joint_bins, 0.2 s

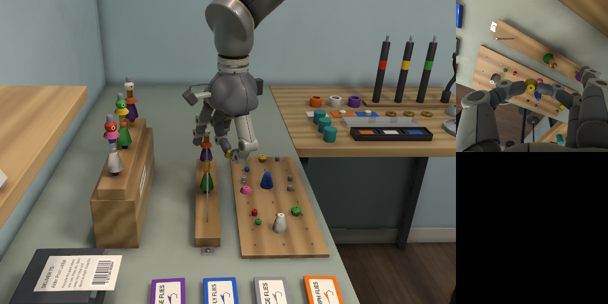R joints -25 32 -23 103 2 56 23, 598 59 124, 0 0 -100, 71 -70 0, 18, tips 0 -23 158, 30 98 175, 0 18 160, -30 97 175. Torso joints 734. Camera 370 827 538, 26 -85 -45, -95 -30 2

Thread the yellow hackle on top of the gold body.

140 137 135 102 118 146 98 7 128 128 128 128 128 128 128 128 128 128 126 129 128
